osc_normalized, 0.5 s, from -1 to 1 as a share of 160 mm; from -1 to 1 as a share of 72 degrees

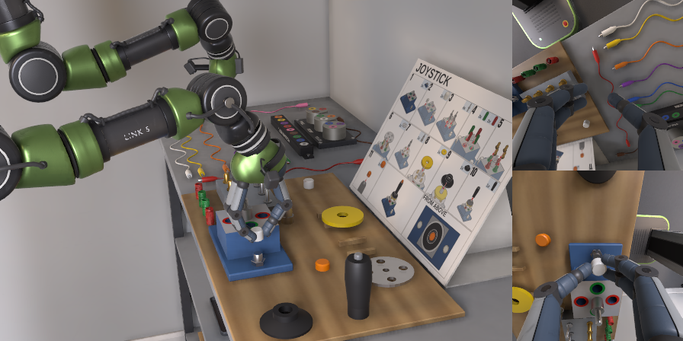R 485 -115 88, -8 -1 -100, -99 -12 8, 12, tips 0 -15 145, 12 13 146, -12 14 146. L 523 310 143, -3 -6 -100, 50 87 -7, 29, tips 0 24 146, 12 -23 146, -12 -23 146. Base. Camera 272 -1111 601, 20 91 -37, 97 -23 -6

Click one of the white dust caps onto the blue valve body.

[0.005, -0.005, -0.067, -0.006, 0.012, 0.000, 0.99, 0.000, 0.000, 0.000, 0.000, 0.000, 0.000, 0.000, 0.000, 0.000, 0.000, 0.000, 0.000, 0.000, 0.000, 0.000, 0.53, 0.000, 0.000, 0.000, 0.000, 0.000, 0.000, 0.000, 0.000, 0.000, 0.000, 0.000, 0.000]
